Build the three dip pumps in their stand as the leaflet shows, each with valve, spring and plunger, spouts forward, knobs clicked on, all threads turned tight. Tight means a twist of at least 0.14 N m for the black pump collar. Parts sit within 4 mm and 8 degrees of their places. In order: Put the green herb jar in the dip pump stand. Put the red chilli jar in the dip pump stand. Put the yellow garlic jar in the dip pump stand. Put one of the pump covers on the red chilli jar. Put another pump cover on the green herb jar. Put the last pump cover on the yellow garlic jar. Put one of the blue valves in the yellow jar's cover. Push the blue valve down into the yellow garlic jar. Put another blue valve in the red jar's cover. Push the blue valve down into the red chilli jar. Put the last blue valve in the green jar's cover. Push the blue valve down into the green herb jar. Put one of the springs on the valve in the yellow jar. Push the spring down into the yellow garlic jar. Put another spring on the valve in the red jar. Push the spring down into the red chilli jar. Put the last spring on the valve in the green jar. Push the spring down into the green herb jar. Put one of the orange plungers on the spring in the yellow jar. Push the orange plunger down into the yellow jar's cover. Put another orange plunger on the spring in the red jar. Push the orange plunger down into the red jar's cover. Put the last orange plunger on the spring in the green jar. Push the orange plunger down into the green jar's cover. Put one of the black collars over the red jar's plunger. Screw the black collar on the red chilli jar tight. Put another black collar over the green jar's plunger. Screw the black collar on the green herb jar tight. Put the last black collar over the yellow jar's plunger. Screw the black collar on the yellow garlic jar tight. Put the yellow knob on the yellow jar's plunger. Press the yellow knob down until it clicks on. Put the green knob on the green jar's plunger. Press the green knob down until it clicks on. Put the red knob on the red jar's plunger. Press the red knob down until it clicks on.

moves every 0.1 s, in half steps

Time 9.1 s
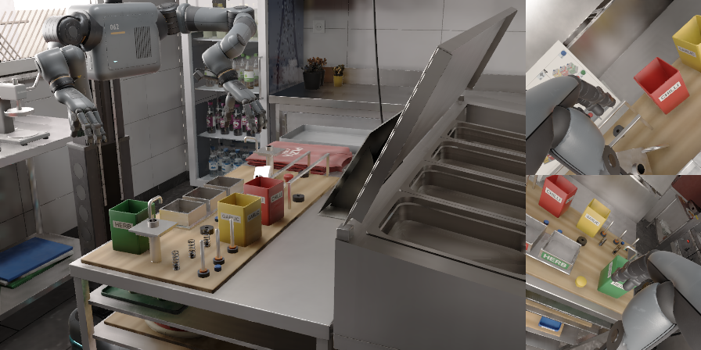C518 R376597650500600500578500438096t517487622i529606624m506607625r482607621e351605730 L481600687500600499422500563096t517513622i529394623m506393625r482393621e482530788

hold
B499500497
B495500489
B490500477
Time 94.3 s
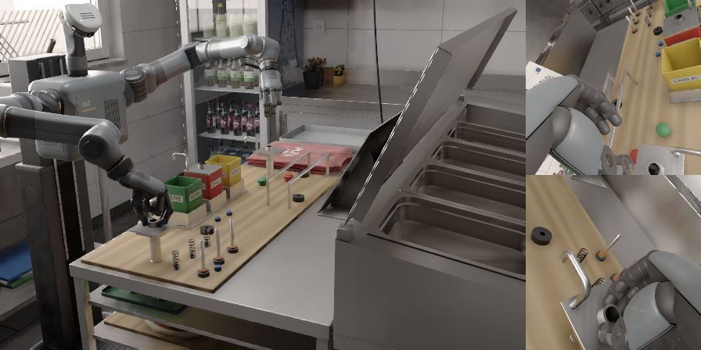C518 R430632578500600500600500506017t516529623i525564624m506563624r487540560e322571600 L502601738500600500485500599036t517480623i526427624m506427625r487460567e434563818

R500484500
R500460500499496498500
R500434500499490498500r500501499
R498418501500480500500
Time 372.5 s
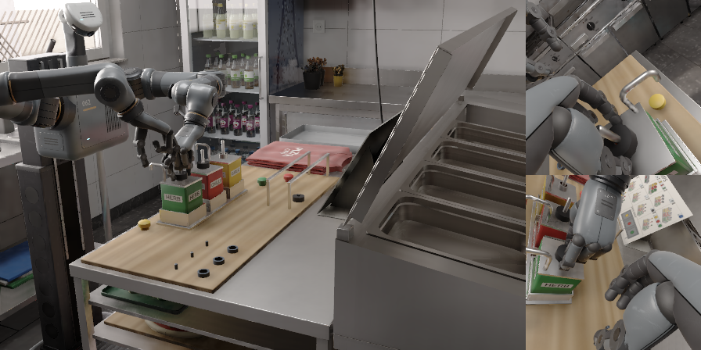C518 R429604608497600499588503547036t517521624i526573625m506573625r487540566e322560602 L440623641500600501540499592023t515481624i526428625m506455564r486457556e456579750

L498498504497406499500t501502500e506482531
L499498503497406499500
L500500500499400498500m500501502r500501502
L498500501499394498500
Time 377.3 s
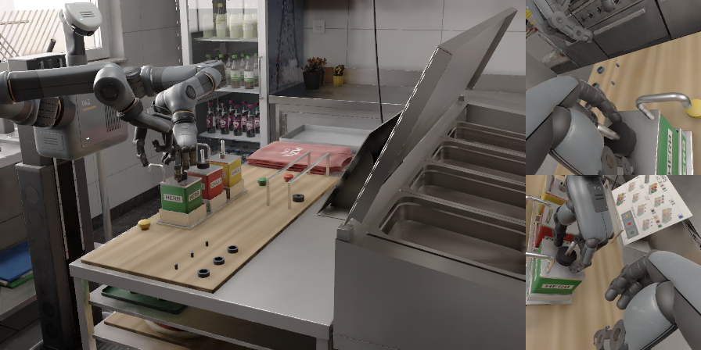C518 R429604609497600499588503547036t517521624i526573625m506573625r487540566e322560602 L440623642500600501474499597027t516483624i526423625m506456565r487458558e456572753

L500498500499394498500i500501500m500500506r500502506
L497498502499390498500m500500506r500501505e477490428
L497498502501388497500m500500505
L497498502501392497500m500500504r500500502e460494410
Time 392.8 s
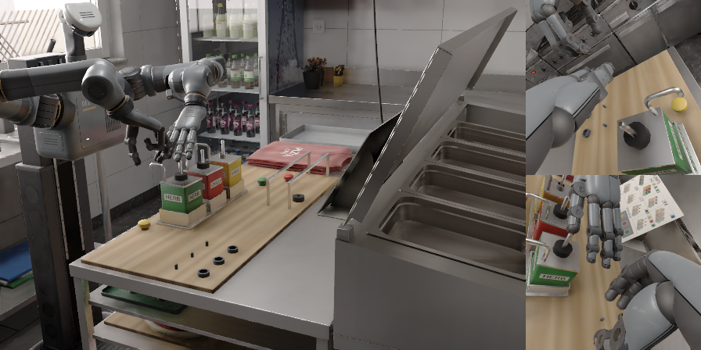C518 R425601602499600500588501547036t517521624i526573625m506573625r487540566e319559604 L445611648499600497517503599029t558397574i533358596m506346601r478355597e457570763

R493500488 L557518592495472503500m500501501
R498500497 L558518593493470504500e489502610
L557520592493470504500e481498603
L557520592495472503500
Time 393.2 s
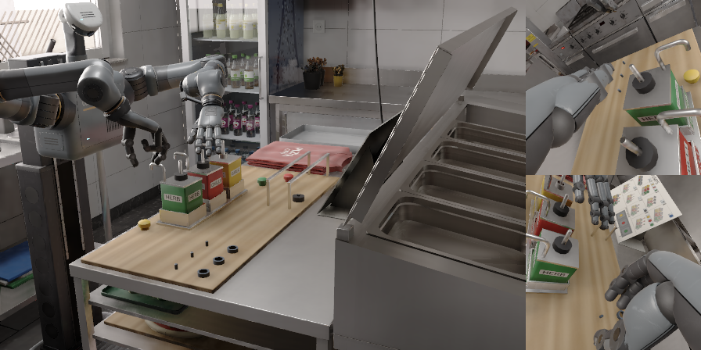C518 R425601600500600500588500547036t517521624i526573625m506573625r487540566e318559604 L457616668498600491494509599028t558397574i533358596m506347602r478355597e455571786

L557518592495472503500
L557518592493470504500
L557520592493470504500
L557520592493472504500
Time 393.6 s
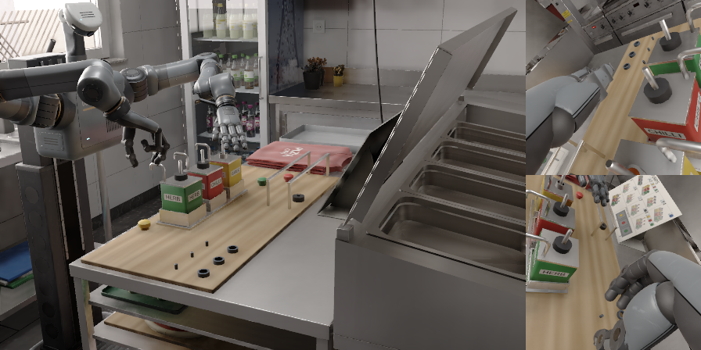C518 R424601600500600500588500547036t517521624i526573625m506573625r487540566e318559604 L470620688498599485472514595028t558397574i533358596m506347602r478355597e446571806

L556518590495472503500
L556518590495470503500
L555522588493472504500
L550528580495476503500
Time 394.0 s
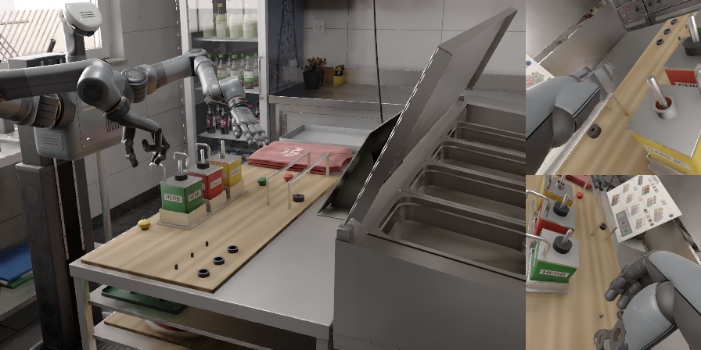C518 R424601600500600500588500547036t517521624i526573625m506573625r487540566e318559604 L482624707499598480452517586028t558397574i533358596m506347602r478355597e435569819

L531538549498484501500
L510542517
L500528500
L498510497500500500500
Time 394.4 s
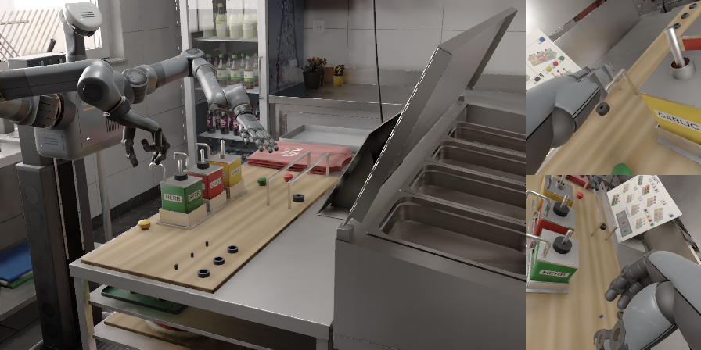C518 R425601600500600500588500547036t517521624i526573625m506573625r487540566e318559604 L486631713500598479446518582028t558397574i533358596m506347602r478355597e433570822

hold
hold
L502504499508500507500e512494489
L504512495515500514500
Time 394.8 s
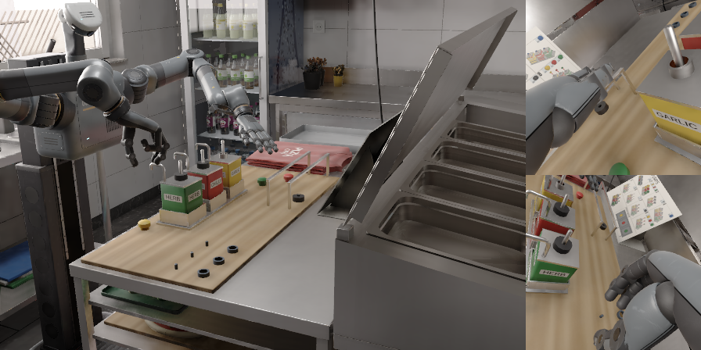C518 R424601600500600500588500547036t517521624i526573625m506573625r487540566e318559604 L486632713498598481446515583028t558397574i533358596m506347602r478355597e434570821

L504518491521502520500
L501526490523502524500
L502536492515500514500
L504550495504500502500
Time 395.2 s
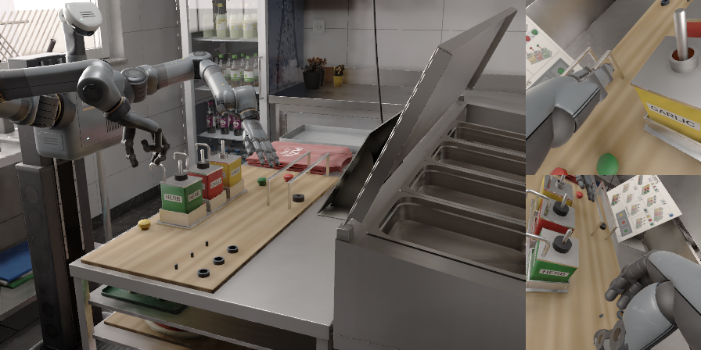C518 R424602600500600500588500547036t517521624i526573625m506573625r487540566e318559604 L486638712484599495446496584028t558397574i533358596m506347602r478355597e441572814

L507558496492500491500
L511556491482500480500
L515554487477500476500
L517554481475500477500
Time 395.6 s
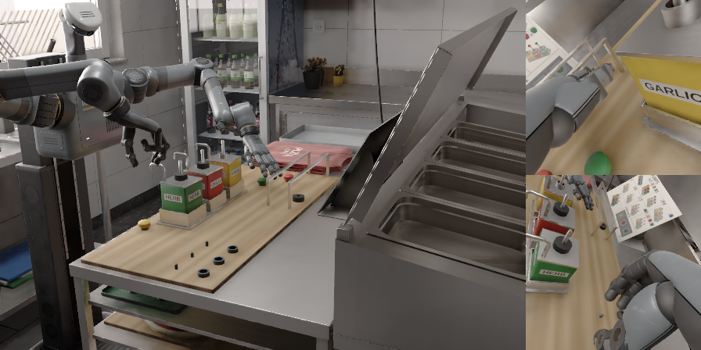C518 R424601600500600500588500547036t517521624i526573625m506573625r487540566e318559604 L489650709495599484446511583028t558397574i533358596m506347602r478355597e441579815

L519552477475500477500
L523548475477502476500
L525544472478502478500
L530538469480500481500
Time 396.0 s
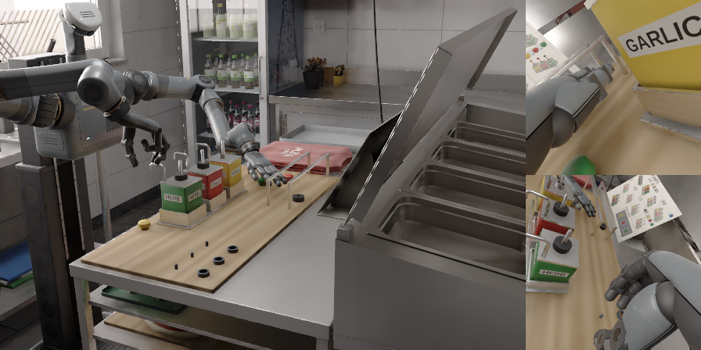C518 R424601600500600500588500547036t517521624i526573625m506573625r487540566e318559604 L495660703511594468450533580028t558397574i533358596m506347602r478355597e440598815

L536528466488498486500
L540520461492498491500
L542512457494500494500
L542506457
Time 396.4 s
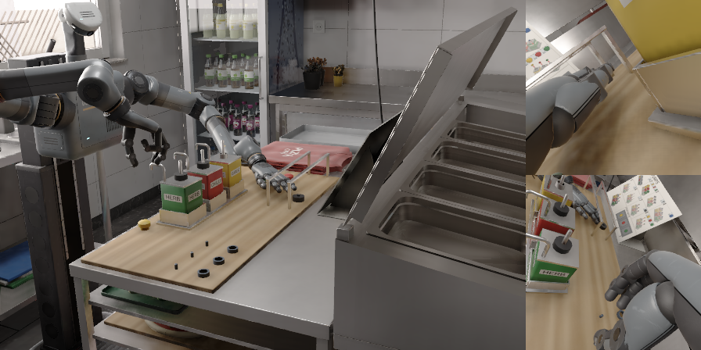C518 R424601600500600500588500547036t517521624i526573625m506573625r487540566e318559604 L504665695517590461452543577028t558397574i533358596m506347602r478355597e441611807

L541504458
L538504462
L530502471
L522500478
